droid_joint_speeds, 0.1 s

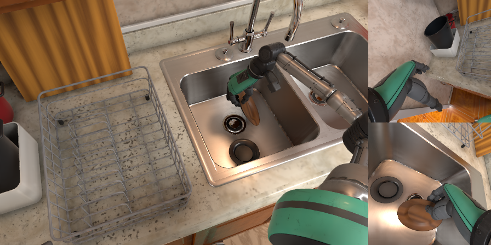R joints -43 63 55 85 93 -78 -58, 287 -608 131, -21 -12 -97, 84 49 -25, 0, tips 14 43 122, 21 56 124, 4 57 124, -12 57 121, -28 56 109. L joints 121 42 -77 114 83 -98 70, 443 103 452, 0 0 -100, -100 0 0, 96, tips 15 12 123, 21 -106 124, 4 -106 125, -13 -107 122, -28 -104 102. Torso joints 240. Camera 220 -18 914, 23 -47 -85, -90 -43 -1

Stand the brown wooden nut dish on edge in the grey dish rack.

[-0.01, -0.01, 0.04, 0.03, -0.01, -0.03, 0.03, 1.00, 0.000, 0.000, 0.000, 0.000, 0.000, 0.000, 0.000, 0.000, 0.000, 0.000, 0.000, 0.000, 0.000, 0.000, 0.000, 0.00, 0.00, 0.00, 0.00, 0.00, 0.00, 0.00, 0.00, 0.000, 0.000, 0.000, 0.000, 0.000, 0.000, 0.000, 0.000, 0.000, 0.000, 0.000, 0.000, 0.000, 0.000, 0.000, 0.000]
